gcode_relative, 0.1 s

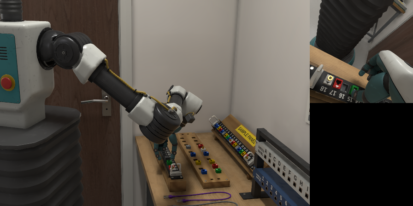R 295 -401 81, -4 -6 -100, -33 94 -4, 21, tips 13 19 126, 15 68 126, 6 43 74, -10 40 66, -21 39 59. Base. Camera -981 -706 677, 93 25 -28, 26 -96 1

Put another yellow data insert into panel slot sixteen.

G91 G1 X-1.1 Y-8.8 Z1.9 A-5.5 B2.2 C-9.2 S17.5
M100 (thumb) 0.5 2.9 -0.3
